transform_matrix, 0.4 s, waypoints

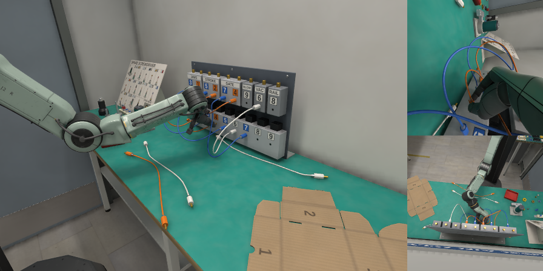R 774 233 820, 68 32 -66, -43 90 0, 1, tips 19 42 149, 22 70 150, 8 54 76, -14 52 68. Base. Camera 547 -690 1194, 19 89 -41, 97 -23 -5
matrix: -0.594 -0.427 0.682 0.774 -0.280 0.904 0.322 0.233 -0.755 0.000 -0.656 0.820; gripper: 0.001; thumb: 0.019 0.042 0.149; index: 0.022 0.070 0.150; middle: 0.008 0.054 0.076; ring: -0.014 0.052 0.068
base: 0.000 0.000 0.000

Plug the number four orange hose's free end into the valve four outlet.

matrix: -0.593 -0.426 0.683 0.783 -0.280 0.905 0.321 0.237 -0.755 0.000 -0.656 0.821; gripper: 0.000; thumb: 0.022 0.065 0.141; index: 0.025 0.048 0.142; ring: -0.014 0.051 0.069
